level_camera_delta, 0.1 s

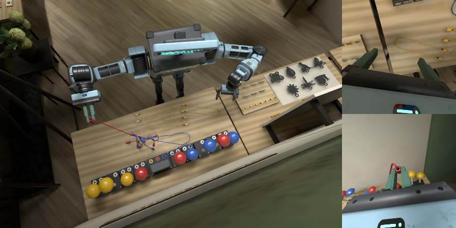R -316 806 268, 23 31 -92, -97 0 -24, 13. L 443 1204 574, -1 98 -20, -100 0 5, 110. Base. Camera 2208, 4 94 35, 100 -5 0

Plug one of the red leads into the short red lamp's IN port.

R499499500500500500487 L500501500500500500500 B500500500
